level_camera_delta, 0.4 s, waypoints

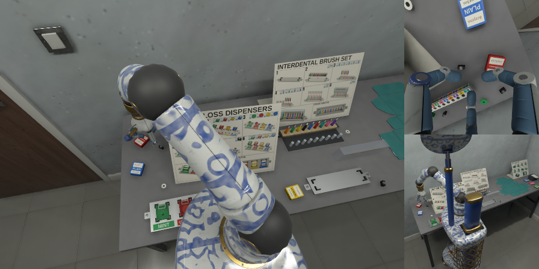R -221 708 456, 0 100 0, -56 0 83, 40, tips 0 -28 132, 24 14 133, -25 14 133. Base. Head -10 57. Camera 801, 0 83 55, 100 0 0

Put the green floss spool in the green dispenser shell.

R527544653501524501501t500500500i500500500m500500500
